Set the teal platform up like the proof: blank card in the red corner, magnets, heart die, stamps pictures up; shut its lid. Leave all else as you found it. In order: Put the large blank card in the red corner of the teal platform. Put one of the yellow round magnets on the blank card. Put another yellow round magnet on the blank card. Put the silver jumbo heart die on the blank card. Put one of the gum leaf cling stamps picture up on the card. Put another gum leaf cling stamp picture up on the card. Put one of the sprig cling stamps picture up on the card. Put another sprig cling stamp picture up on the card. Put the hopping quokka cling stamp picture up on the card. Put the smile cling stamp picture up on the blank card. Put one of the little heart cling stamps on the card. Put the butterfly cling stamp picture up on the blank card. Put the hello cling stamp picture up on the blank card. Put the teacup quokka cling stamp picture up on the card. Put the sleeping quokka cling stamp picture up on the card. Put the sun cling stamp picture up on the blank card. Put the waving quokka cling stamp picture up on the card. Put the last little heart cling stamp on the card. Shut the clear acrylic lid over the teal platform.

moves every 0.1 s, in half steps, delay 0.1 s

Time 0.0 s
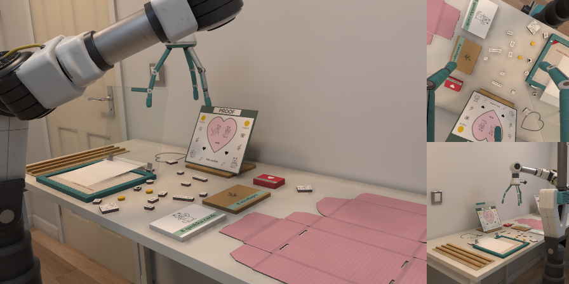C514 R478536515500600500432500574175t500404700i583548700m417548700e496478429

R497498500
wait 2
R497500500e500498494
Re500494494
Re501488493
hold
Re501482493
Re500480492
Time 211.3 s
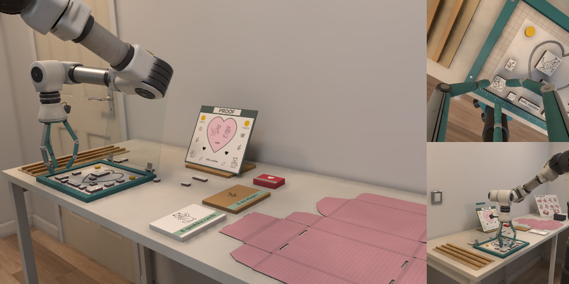C514 R373587546500600500574500433046t500475700i521512700m466520702e455518512

Rm495503500
Rm495503500
Rm495503500
Rm495503500
Rm495503500
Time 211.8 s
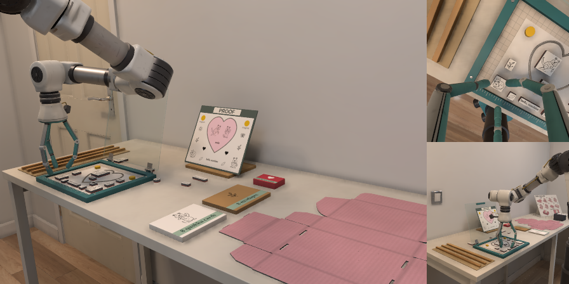C514 R373587546500600500574500433052t500475700i521512700m458524702e455518512

Rm496503500
Rm496502500
R503492497500496500500m487507497
R511482497501490501500
R536476492503470503500
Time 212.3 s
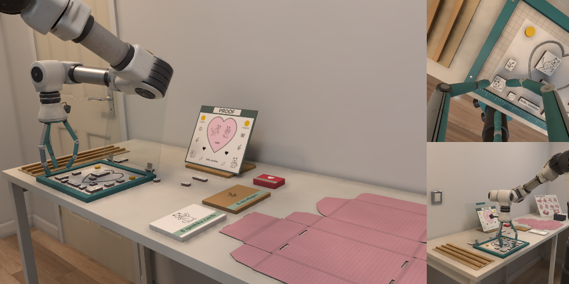C514 R374586545499600500575500434062t500475700i521512700m445532700e456517511

R570480488506444508500
R608488482510418509500
R633494477513398512500
R647494477518386510500
R652494475520380510500
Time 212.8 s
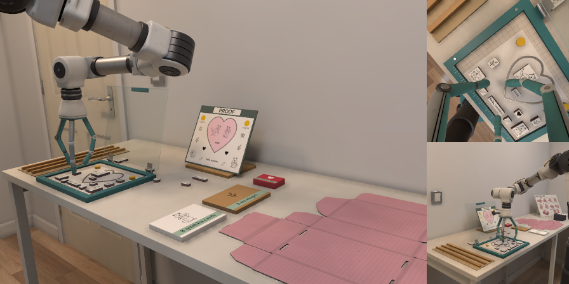C514 R394584543492600505598509484064t500475700i521512700m442533699e477496498

R647494477525382509500
R639494477526390507500
R628494481526398507500
R615496483526408504500
R607496486524416503500
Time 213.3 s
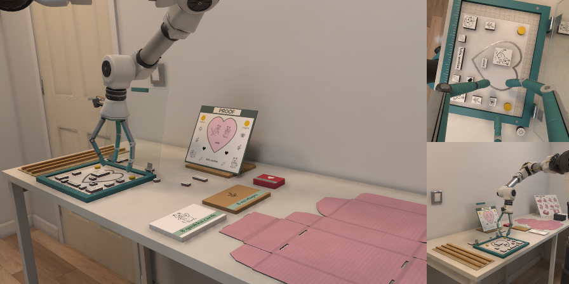C514 R422583538480597511581510558064t500475700i521512700m442533699e489459483

R591496488523428502500
R573496490520442499500
R549498493514462499500
R525498496508478500500
R508498497
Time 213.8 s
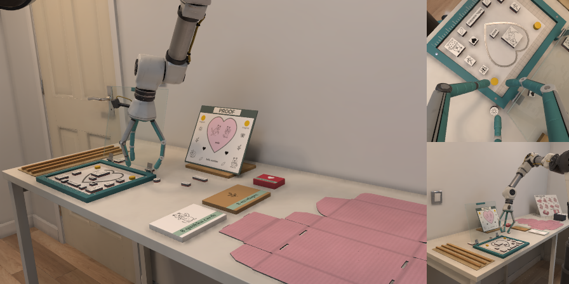C514 R437583537475596514553502585064t500475700i521512700m442533699e488446479

hold
hold
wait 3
R494498497
R491498498
hold
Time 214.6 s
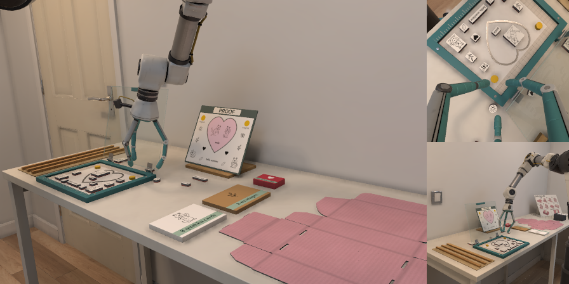C514 R437583537475596514552501585064t500475700i521512700m442533699e488446479

hold
hold
hold
R497508500
R499520504
R499536510
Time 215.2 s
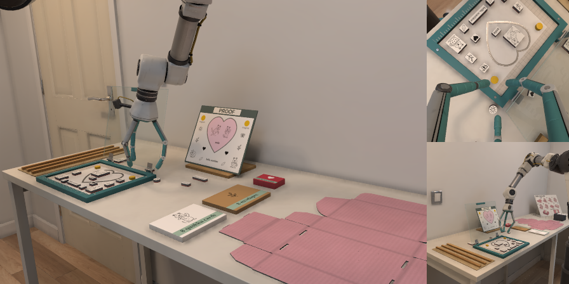C514 R436584537475596514552501585064t500475700i521512700m442533699e488447479

R499542513
R499540510
R499532504
R489518488
R482508473
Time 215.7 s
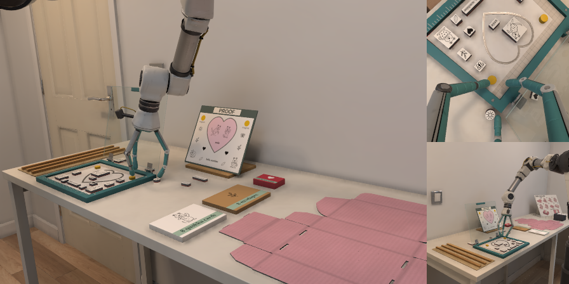C514 R437592539475596514552501585064t500475700i521512700m442533699e489455481

R472502456
R470498449
R472494451
R475486459
R482474473
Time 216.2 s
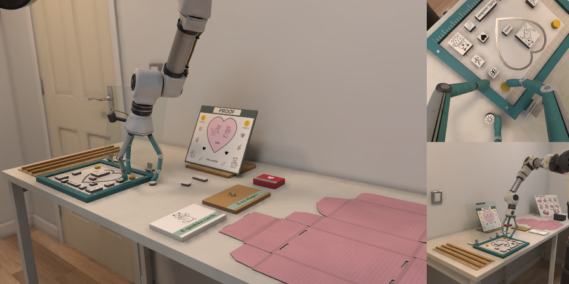C514 R432592530475596514552501585064t500475700i521512700m442533699e489452481

R486464485
R493458493
R494460497
R494472497
hold
